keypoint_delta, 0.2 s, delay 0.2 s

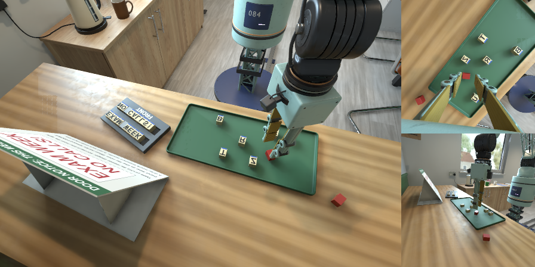R 185 517 306, -2 100 1, -20 -1 98, 44. Camera 592, -4 83 56, 100 5 0

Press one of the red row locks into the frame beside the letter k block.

R509509498506499499503500498
